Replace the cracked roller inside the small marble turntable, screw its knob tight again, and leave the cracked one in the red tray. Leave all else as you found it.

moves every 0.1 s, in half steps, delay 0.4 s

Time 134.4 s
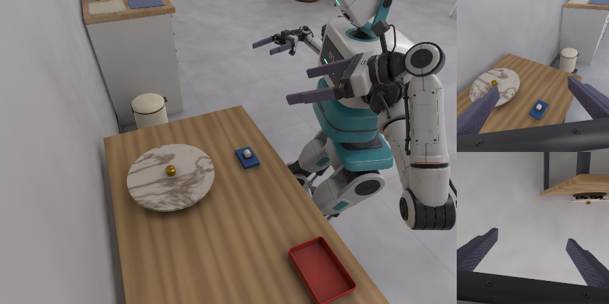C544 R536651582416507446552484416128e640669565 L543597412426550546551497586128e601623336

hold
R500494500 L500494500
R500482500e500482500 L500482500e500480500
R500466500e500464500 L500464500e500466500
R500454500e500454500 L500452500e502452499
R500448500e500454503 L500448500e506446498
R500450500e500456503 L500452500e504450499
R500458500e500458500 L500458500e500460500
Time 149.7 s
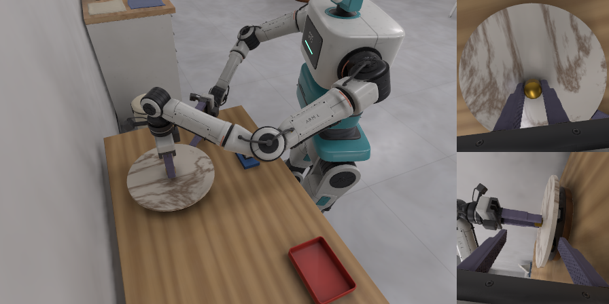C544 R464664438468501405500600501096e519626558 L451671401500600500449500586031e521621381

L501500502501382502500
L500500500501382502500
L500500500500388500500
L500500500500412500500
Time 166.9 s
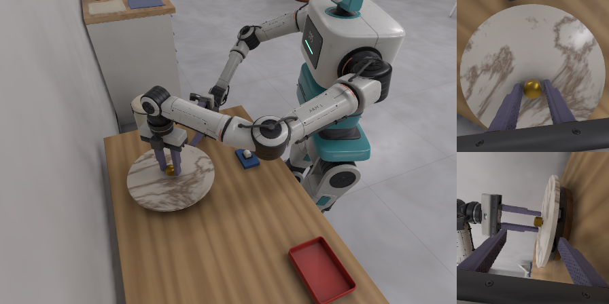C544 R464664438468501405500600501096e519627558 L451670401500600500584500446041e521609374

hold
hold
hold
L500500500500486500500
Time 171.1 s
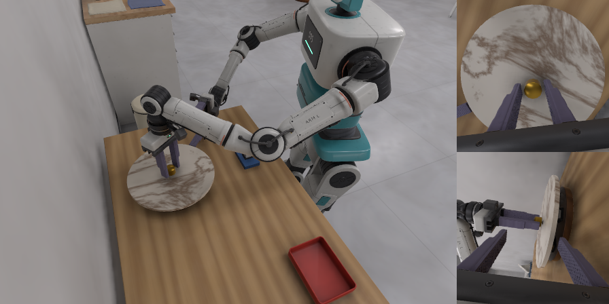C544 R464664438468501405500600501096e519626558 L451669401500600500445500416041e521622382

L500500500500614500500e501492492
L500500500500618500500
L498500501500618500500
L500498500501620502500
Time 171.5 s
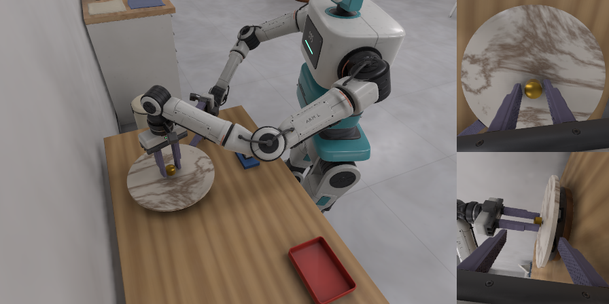C544 R464664438468501405500600501096e519626558 L452670401500600499412500453041e521620380

L500500500500620500500
L500500500500618500500
L498500501500618500500
L500500500500618500500
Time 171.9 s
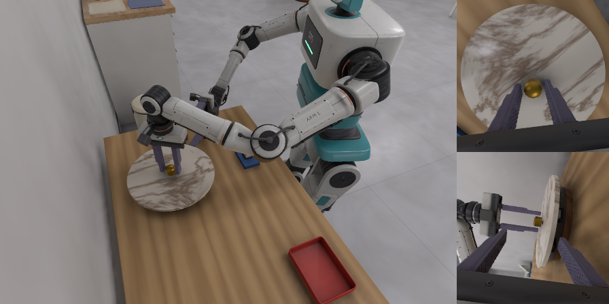C544 R464664438468501405500600501096e519626558 L452670401500600500408500539041e521617378

L500500500500618500500
L500500500500620500500
L500500500500620500500e502496496
L500498500500618500500
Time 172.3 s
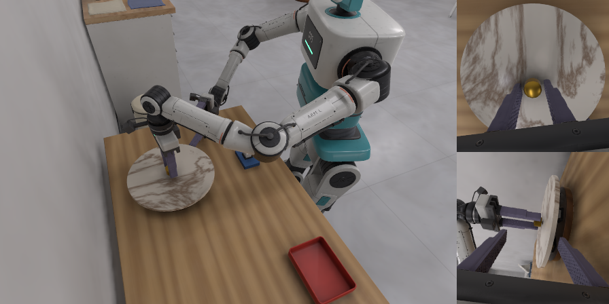C544 R464664438468501405500600501096e519626558 L452670401500600500462500592041e521615377

L500500500500618500500
L500500500500620500500
L502500499500620500500
L500500500500618500500
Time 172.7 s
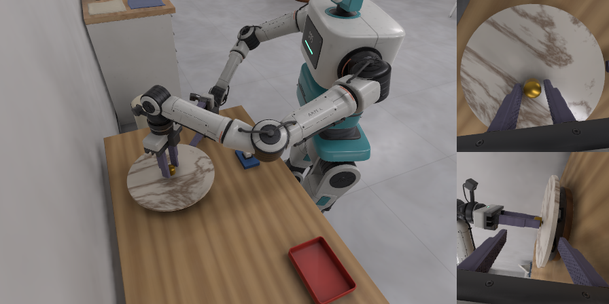C544 R464664438468501405500600501096e519627558 L452670401500600500548500588041e521612376

L498500501500618500500
L500500500500620500500
L500500500500608500500
L500500500500586500500
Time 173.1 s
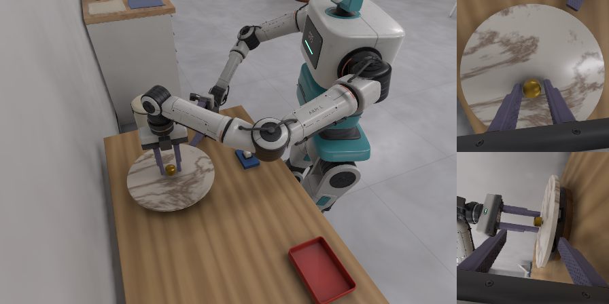C544 R464664438468501405500600501096e519627558 L452669401500600500598500518041e521610374

L500500500500556500460
L500500500500526500500
L500500500
hold
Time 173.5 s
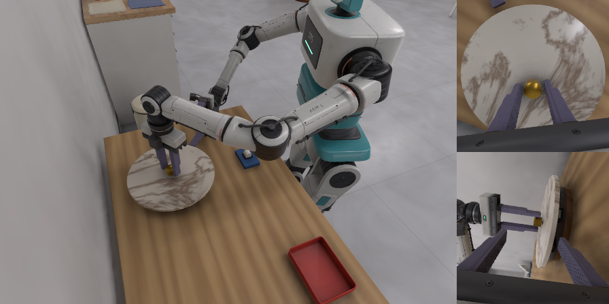C544 R464664438468501405500600501096e519627558 L452670401500600500575500434041e521608374

hold
hold
L500500500500484500500
L500500500500458500500
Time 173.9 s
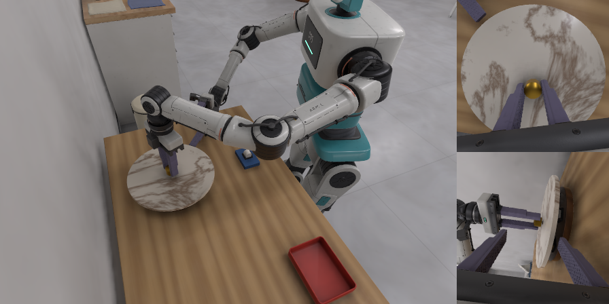C544 R464664438468501405500600501096e519627558 L451670401500600500567500426031e521608374

L500500500500428500500
L502500499502402499500e501514504
L502500499502386499500
L502500499502382499500
L502500499500382500500
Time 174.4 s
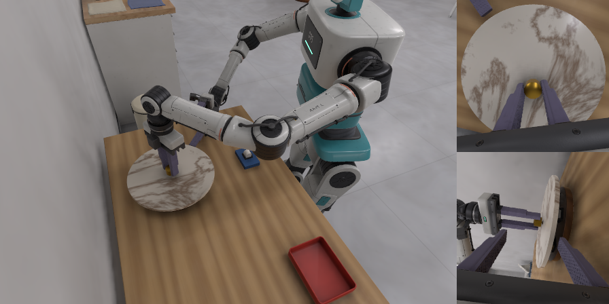C544 R464664438468501405500600501096e519627558 L451670401500600500581500442031e521608374

L502500499502380499500
L502498499502380499500
L502498499500380497500
L503500500502380499500
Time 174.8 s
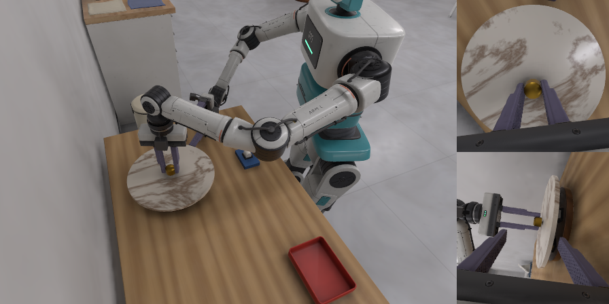C544 R464664438468501405500600501096e519626558 L451670401500600500598500522031e521611375

L503498500502380499500
L503498500502382499500e499516508
L503498500502382499500
L503498500502380499500
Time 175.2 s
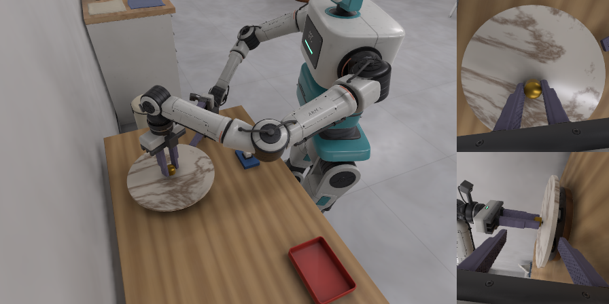C544 R464664438468501405500600501096e519626558 L451670401500600500544500590031e521612375

L503498500502380499500
L503498500503382500500
L503498500503382500500
L501500502503380500500
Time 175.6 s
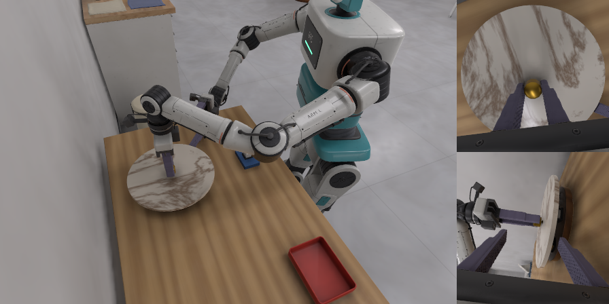C544 R464664438468501405500600501096e519627558 L451669401500600499458501591031e521615377

L501500502503380500500e500518513
L501500502500382500500
L501500502500382500500
L501500502500392500500
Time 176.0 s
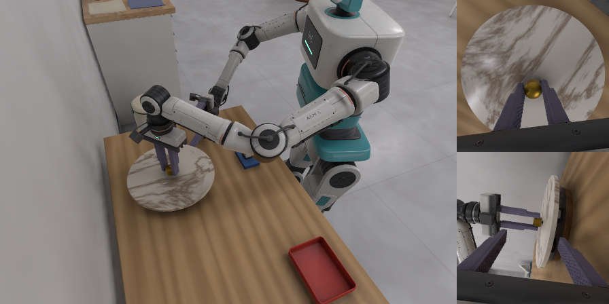C544 R464664438468501405500600501096e519627558 L451669401500600499403500524031e521617379

L501500502500412500500
L500496500500444500500
L500492500500476500500
L500490500
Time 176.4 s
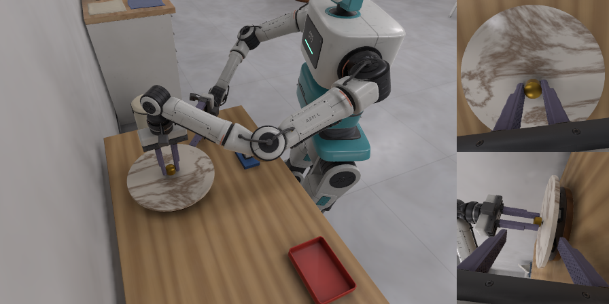C544 R464664438468501405500600501096e519626558 L451669401500600500420500441031e521621381

hold
hold
hold
R496500493 L500490500
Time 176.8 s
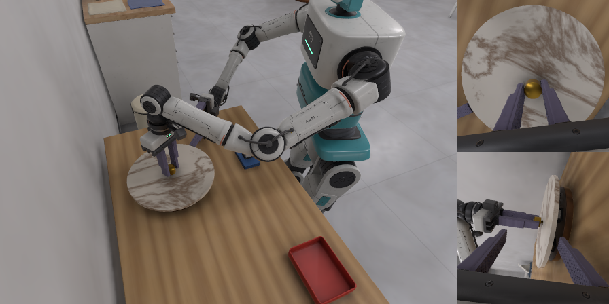C544 R464664438468501405500600501096e519626558 L452669401500600500445500417031e521621382

R493500482 L500482500500502500500
R491500468 L507474496500512500500
R487500456 L521470490500530500500
R483500449 L537476482500556500500
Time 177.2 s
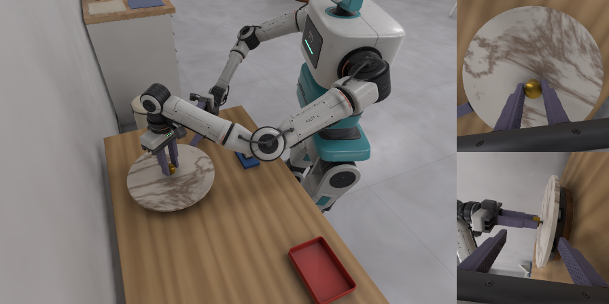C544 R464664438468501405500600501096e519626558 L452668401500600500445500417031e521621382

R482498447 L551488473500580500500e536490431
R482500447 L561498467500596500500e549468406
R483500446 L570500465502604499500e557446400
R483500449 L573504465500608497500e561456414
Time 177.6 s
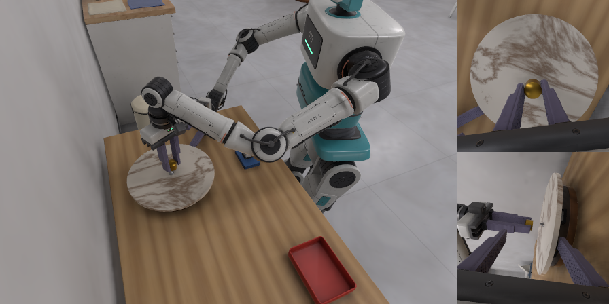C544 R461664429469500405500600501096e517627549 L456662399499600499427499432031e523620377

R484500453 L573506465500608497500e561474433
R489500465 L571506466500610497500
R492500478497500500486 L570504465502608499500
R495498491 L568508466500604500500
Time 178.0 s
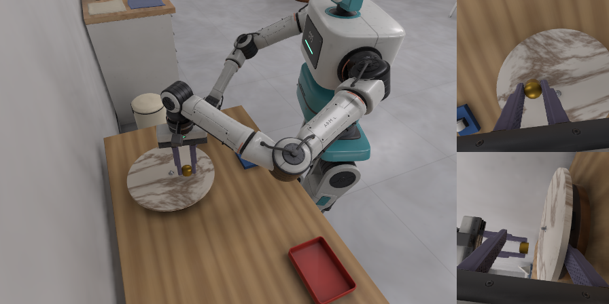C544 R457664417469500405500600500096e515628536 L470662392499600499400499501031e535612357

R499498496502502499470 L562514468500596500500
R500498500504502499500 L552532475499574498500
R498492501503500500470 L537550482499550498500
L525562489499526498500
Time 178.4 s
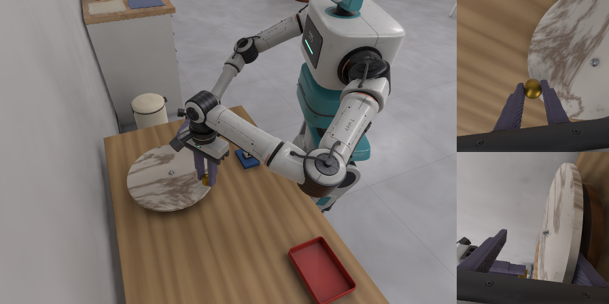C544 R455664412469499405500600499096e515628529 L485664384499600500432499573031e549609346

R501488502502500499483 L516566494500508500500
R501492502503500500500 L507558496
R501490502503500500483 L504542499500500500500
R501492502503500500500 L501524502
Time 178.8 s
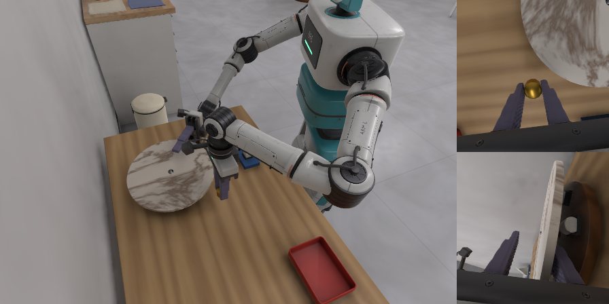C544 R455664412468503405501600503052e514627530 L494674380500600500466500594031e558609341

R501486502500500500490 L501510502
R501484502496500501490
R502478499493500504492
R503476497491498505492
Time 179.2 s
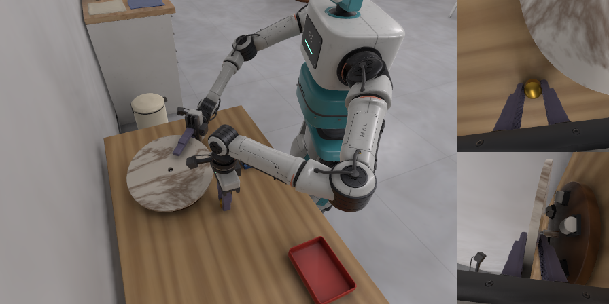C544 R455665412468508406503600508022e513625531 L495684380501600500467500594031e559612342

R502472499488498505495
R503470500485500504495
R502468499484500506495
R503470500484500506500 L503500500
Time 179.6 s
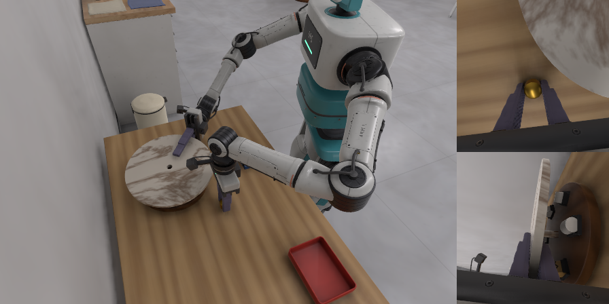C544 R455664412468510406503599510010e513623532 L495684380501600500467500594031e559612342

R504476499484500506500
R503482500485500504500
hold
R502484499
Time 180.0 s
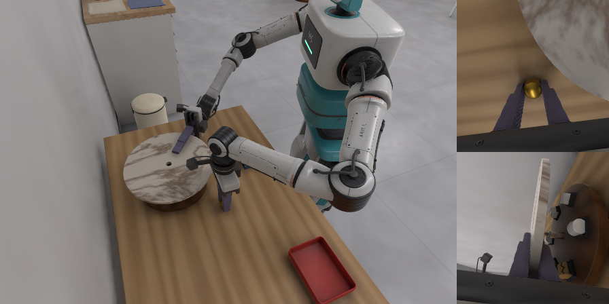C544 R455661412468506405502600506010e513624533 L495684380500600500467500594031e559612342

R503484497488500505500
hold
hold
hold
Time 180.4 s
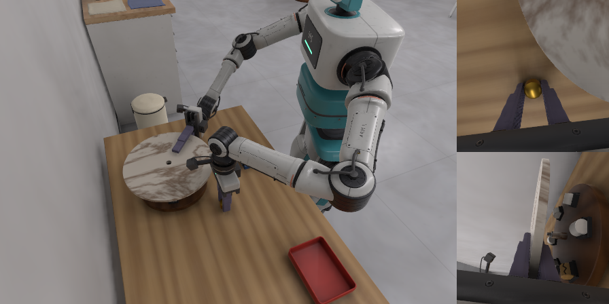C544 R455661412468504405501600503010e513625533 L495684380500600500467500594031e560612342

hold
hold
R503482500
R503480500
R504476499
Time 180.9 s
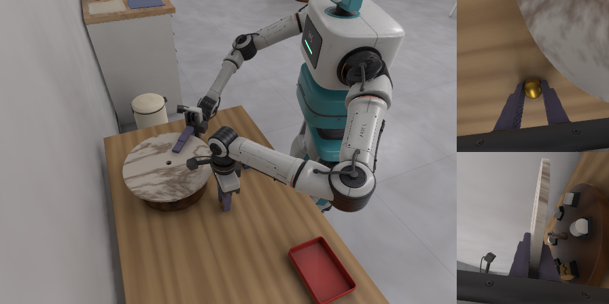C544 R455661412468503405501600503010e514625532 L495684380500600500467500594031e560612342

R504478499
hold
hold
R501482507 L503500500500500500513
R497480515
